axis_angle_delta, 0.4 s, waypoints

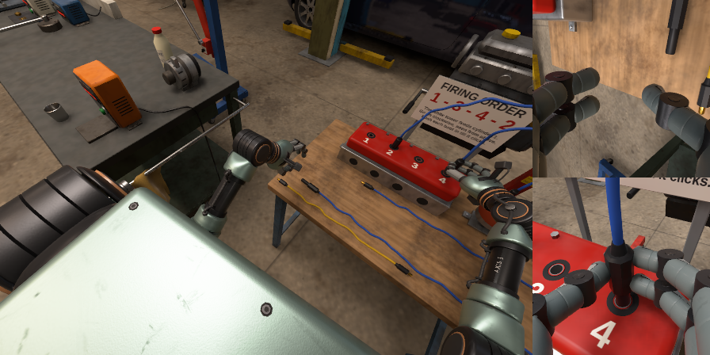R 770 -229 170, 86 35 -38, 37 -93 -1, 13, tips 0 -16 145, 12 15 146, -12 14 146. L 534 202 152, 66 -23 -72, -72 10 -69, 32, tips 0 25 146, 12 -24 147, -12 -24 146. Base. Camera 113 39 695, 47 31 -83, 55 -83 0

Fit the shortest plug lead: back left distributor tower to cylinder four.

right position: -0.1 0.0 -2.7; gripper: 0.0; thumb: 0.0 2.8 -1.5; index: 0.0 -2.4 -1.2; middle: 0.0 -2.1 -1.0
left position: 0.0 0.0 0.0; rotation: 0.98 0.21 0.00 0.2; gripper: 3.2; thumb: 0.0 0.0 0.0; index: 0.0 0.0 0.0; middle: 0.0 0.0 0.0
base: 0.0 -0.1 0.0
